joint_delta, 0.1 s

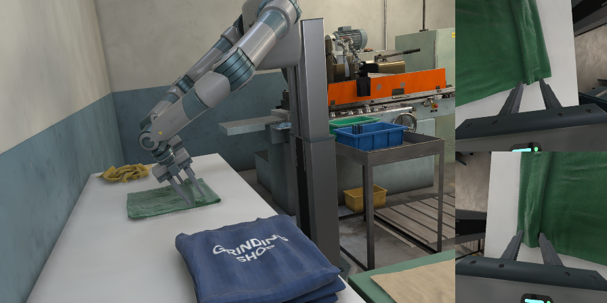R joints 55 -3 -87 54 -97 82 -34, 494 109 863, -42 11 -90, 91 2 -42, 44. L joints 57 44 -92 73 92 -79 116, 499 359 863, -42 -10 -90, -91 3 42, 44. Torso joints 940. Base. Camera 612 1535 1287, -20 -95 -23, -97 23 -11

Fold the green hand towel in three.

R521503508510512519506500 L520506508511506479505500 B500500500
